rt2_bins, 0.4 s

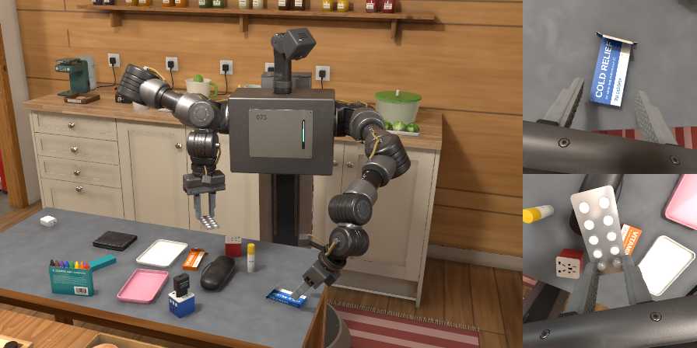R 486 -208 177, -1 0 -100, 52 -85 0, 29. L 632 84 47, -21 -53 -82, -93 38 0, 60. Base. Camera 1830 126 810, -93 -12 -35, -13 99 1

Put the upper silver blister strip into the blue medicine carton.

0 153 170 123 128 128 187 194 128 128 128 128 128 128 116 128 128 128
